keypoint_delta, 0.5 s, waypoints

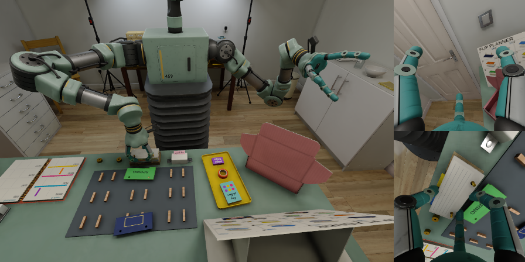R -231 583 527, 1 100 0, 7 0 -100, 57, tips 0 -52 147, 24 15 148, -25 15 147. L 441 233 534, 29 7 -96, -95 -7 -29, 142, tips 0 82 147, 71 -41 147, -71 -41 147. Base. Camera 627, 1 64 77, 100 -1 0

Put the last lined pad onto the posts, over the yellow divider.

R500500500498500525502500474t500487499i511506500m490506500 L500500500 B500500500
